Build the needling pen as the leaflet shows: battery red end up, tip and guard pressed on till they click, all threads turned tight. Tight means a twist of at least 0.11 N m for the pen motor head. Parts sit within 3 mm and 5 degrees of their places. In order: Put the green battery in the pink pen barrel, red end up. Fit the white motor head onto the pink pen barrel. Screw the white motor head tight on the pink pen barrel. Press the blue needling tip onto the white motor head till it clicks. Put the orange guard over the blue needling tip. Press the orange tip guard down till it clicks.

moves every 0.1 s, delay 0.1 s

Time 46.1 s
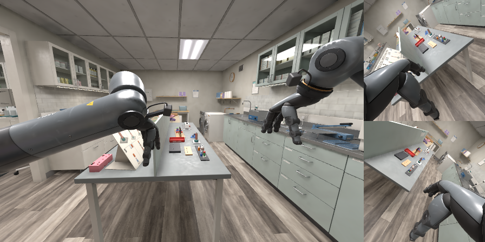C510 R578528344500600500499500600096t517487622i529606624m506607625r482607621e616543271 L475545345500600500500500400096t517513622i529394623m506393625r482393621e399535284 E500510

hold
R500498500 L500498500
R500495500e500495500 L500495500e500495500
R500490500e500489500 L500490500e500489500
R500484499e501484499 L500484499e499484500
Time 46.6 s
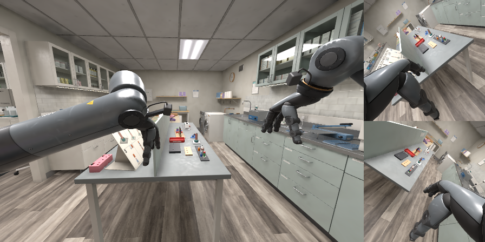C510 R578527344500600500499500600096t517487622i529606624m506607625r482607621e615543271 L475545345500600500500500400096t517513622i529394623m506393625r482393621e399535284 E500510

R500480499e500480500 L500480499e500480500
R499476500e499478501 L500476500e501478500
R500474500e498477503 L500474500e502478500
R500476500e499478501 L500477500e501479500
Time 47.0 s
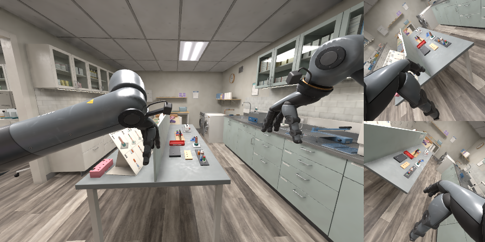C510 R578526344500600500499500600096t517487622i529606624m506607625r482607621e615542272 L475544345500600500500500400096t517513622i529394623m506393625r482393621e400534284 E500510

R500480500e500480500 L500479500e500480500
R500480500e500480500 L500480500e500480500
R500481500e500481500 L500481500e499481500
R500480500e500480500 L500480500e500480500
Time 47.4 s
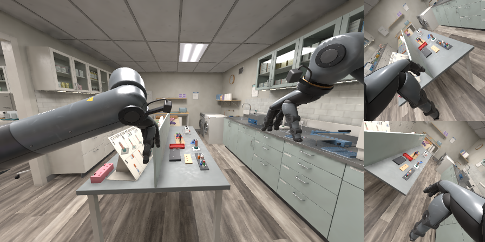C510 R578526344500600500499500600096t517487622i529606624m506607625r482607621e615542272 L475543345500600500500500400096t517513622i529394623m506393625r482393621e400534284 E500510

R500480499e500480499 L500480500e500480500
R500481499e500481499 L500481499e500481500
R500482500e500482500 L500482499e499482500
R500480500e500480501 L500480500e500481500
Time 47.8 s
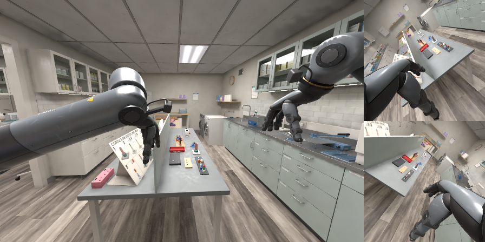C510 R578526344500600500499500600096t517487622i529606624m506607625r482607621e615542272 L475543345500600500500500400096t517513622i529394623m506393625r482393621e400534284 E500510

R500480500e500480500 L500480500e500480500
R500480500e500480500 L500480500e500480500
R500480500e500480500 L500480500e500480500
R500481499e501481499 L500481500e499481500
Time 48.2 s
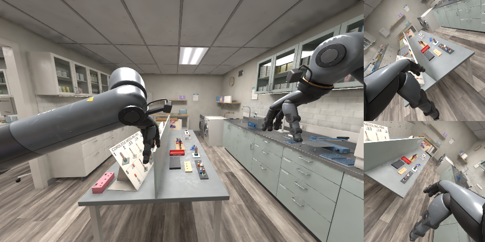C510 R578526344500600500499500600096t517487622i529606624m506607625r482607621e615543272 L475543345500600500500500400096t517513622i529394623m506393625r482393621e400535284 E500510

R500480500e501480500 L500481500e499480500
R500478500e500478500 L499478500e500478500
R499478500e500478500 L499478499e500478500
R499478499e500478500 L500478499e500478500
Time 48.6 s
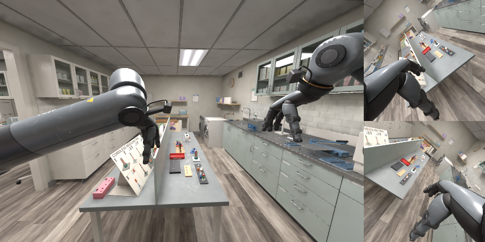C510 R578526344500600500499500600096t517487622i529606624m506607625r482607621e615542272 L475544345500600500500500400096t517513622i529394623m506393625r482393621e400534284 E500510

R500480500e501479499 L500480500e500479500
R500484500e502481498 L500483500e499480499
R500489500e502486498 L500489500e498485499
R500494500e501493499 L500494500e499492500
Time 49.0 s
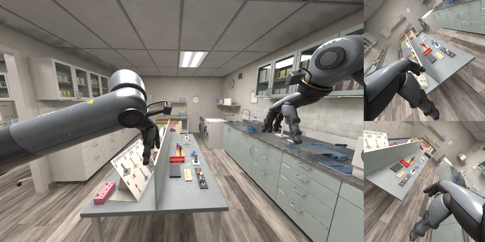C510 R578528344500600500499500600096t517487622i529606623m506607625r482607621e615543271 L475545345500600500500500400096t517513622i529394623m506393625r482393621e399535284 E500510

hold
hold
R500499500
hold
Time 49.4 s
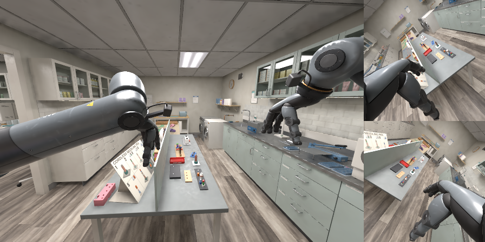C510 R578528344500600500499500600096t517487622i529606624m506607625r482607621e616543271 L475545345500600500500500400096t517513622i529394623m506393625r482393621e399535284 E500510

hold
B502500498
B507500491
B515500480
L501501503 B523499469
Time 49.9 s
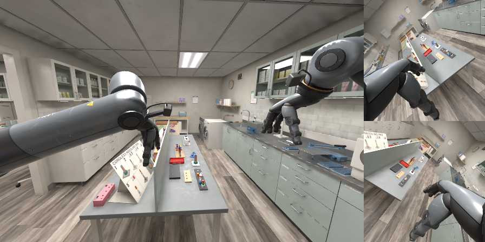C509 R578527344500600500499500600096t517487622i529606624m506607625r482607621e617543272 L475545345500600500500500400096t517513622i529394623m506393625r482393621e400535287 E500510

R503502504 B531499459
L503501504 B537498452
L503500502 B543498445
R501500500 B549497438
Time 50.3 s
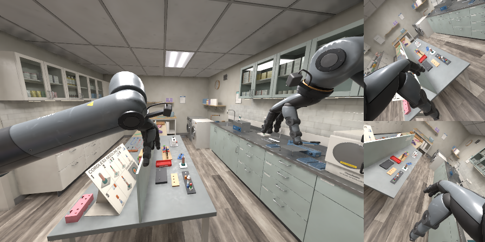C510 R578528344500600500499500600096t517487622i529606624m506607625r482607621e617543271 L475545345500600500500500400096t517513622i529394623m506393625r482393621e401535289 E500510

B554497432
R502500501 B558496427
L502501502 B560496424
B562495421
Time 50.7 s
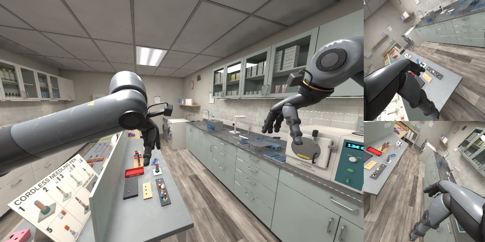C510 R578527343500600500499500600096t517487622i529606624m506607625r482607621e618543271 L475545345500600500500500400096t517513622i529394623m506393625r482393621e402535291 E500510

B563495421
B563495421
B561495424
L501499499 B559496426
